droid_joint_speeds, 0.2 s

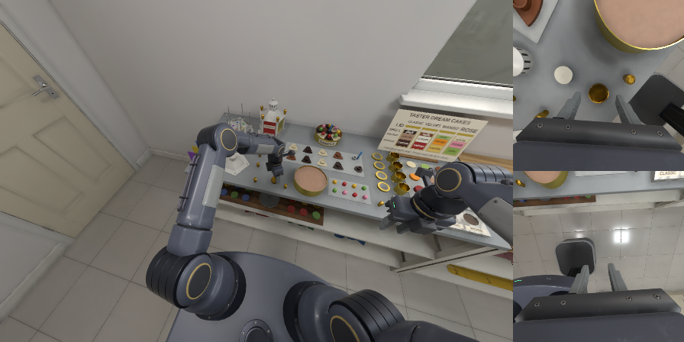R joints -27 -11 -29 118 -27 72 6, 302 -310 314, 0 0 -100, 0 -100 0, 35. L joints -6 69 11 66 -35 49 -29, 598 49 49, 5 -9 -99, -88 -47 -1, 65. Torso joints 560. Base. Head 14 52. Camera 46 17 787, 60 15 -79, 24 -97 0

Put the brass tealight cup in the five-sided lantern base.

[0.00, 0.00, 0.00, 0.00, 0.00, 0.00, 0.00, 0.68, 0.03, 0.11, -0.03, -0.03, -0.03, -0.08, -0.02, 0.41, 0.000, 0.000, 0.000, 0.00, 0.00, 0.00]
